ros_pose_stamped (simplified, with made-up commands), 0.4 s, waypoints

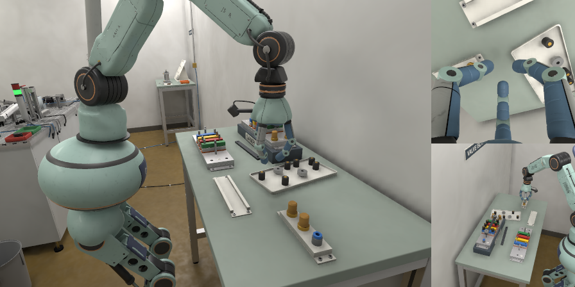R 390 -346 131, -1 1 -100, 79 61 0, 31, tips 0 -24 147, 21 12 146, -20 11 146. Base. Camera 125 -886 390, 22 91 -35, 97 -25 -4
pose: {position: {x: 0.3903, y: -0.3456, z: 0.1310}, orientation: {x: -0.440, y: -0.898, z: -0.005, w: 0.006}}
gripper: {position: 0.0308}
thumb: {thumb_x: 0.0000, thumb_y: -0.0236, thumb_z: 0.1466}
index: {index_x: 0.0205, index_y: 0.0115, index_z: 0.1464}
middle: {middle_x: -0.0202, middle_y: 0.0114, middle_z: 0.1465}
base: {forward: 0.0000, left: 0.0000, turn_left: 0.000}

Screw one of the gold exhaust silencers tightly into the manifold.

pose: {position: {x: 0.4033, y: -0.4346, z: 0.0874}, orientation: {x: -0.524, y: -0.852, z: -0.002, w: 0.001}}
gripper: {position: 0.0312}
thumb: {thumb_x: 0.0000, thumb_y: -0.0230, thumb_z: 0.1465}
index: {index_x: 0.0202, index_y: 0.0116, index_z: 0.1462}
middle: {middle_x: -0.0200, middle_y: 0.0115, middle_z: 0.1464}
base: {forward: 0.0000, left: -0.0001, turn_left: 0.000}
